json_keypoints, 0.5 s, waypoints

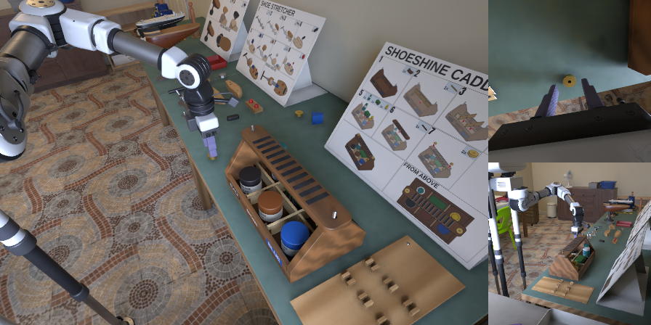R 637 34 41, -1 0 -100, -26 -97 0, 45. Base. Camera 369 -539 514, 41 63 -66, 79 -61 -9
{"arm": {"points": [637.5, 33.4, 160.7, 645.2, 65.4, 40.8, 628.5, 2.2, 40.7]}, "base": [0.0, 0.0, 0.000]}

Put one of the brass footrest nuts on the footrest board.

{"arm": {"points": [637.5, 32.9, 133.1, 645.3, 64.8, 13.1, 628.7, 1.7, 13.0]}}
